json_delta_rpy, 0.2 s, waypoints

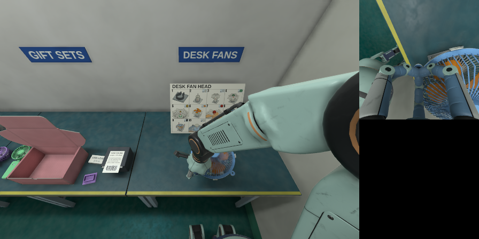R 275 134 117, 1 0 -100, 68 -74 1, 0, tips 0 -6 130, 5 3 130, -6 3 130. Base. Camera 50 209 708, 67 0 -74, 0 -100 0

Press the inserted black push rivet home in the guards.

{"arm": {"position": {"x": 0.9, "y": -0.9, "z": -10.1}, "rotation": {"roll": 0.1, "pitch": 0.4, "yaw": 0.0}, "grip": 0.14, "thumb": {"thumb_x": 0.0, "thumb_y": 18.2, "thumb_z": -13.1}, "index": {"index_x": -24.3, "index_y": -14.0, "index_z": -24.0}, "middle": {"middle_x": 24.1, "middle_y": -13.6, "middle_z": -23.0}}}
